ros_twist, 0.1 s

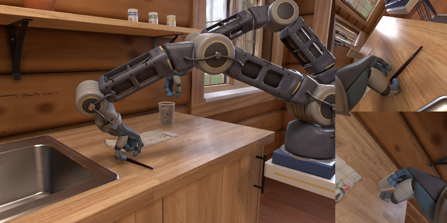R 689 236 153, 0 1 -100, 100 -3 0, 32, tips 12 17 104, 18 62 105, 4 62 106, -10 62 102. L 550 557 9, 0 0 -100, -7 100 0, 16, tips 14 -19 91, 14 -59 91, 5 -37 62, -8 -34 55. Camera -30 964 292, 70 -68 -20, -70 -72 0

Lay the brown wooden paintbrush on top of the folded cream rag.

right_twist: {linear: {x: 0.000, y: 0.000, z: 0.000}, angular: {x: 0.00, y: 0.00, z: 0.00}}
right_gripper: {position: 0.033}
right_thumb: {thumb_x: 0.000, thumb_y: 0.000, thumb_z: 0.000}
right_index: {index_x: 0.000, index_y: 0.000, index_z: 0.000}
right_middle: {middle_x: 0.000, middle_y: 0.000, middle_z: 0.000}
right_ring: {ring_x: 0.000, ring_y: 0.000, ring_z: 0.000}
left_twist: {linear: {x: 0.003, y: -0.002, z: -0.021}, angular: {x: 0.00, y: 0.00, z: 0.00}}
left_gripper: {position: 0.016}
left_thumb: {thumb_x: 0.000, thumb_y: 0.000, thumb_z: 0.000}
left_index: {index_x: 0.000, index_y: 0.000, index_z: 0.000}
left_middle: {middle_x: 0.000, middle_y: 0.000, middle_z: 0.000}
left_ring: {ring_x: 0.000, ring_y: 0.000, ring_z: 0.000}
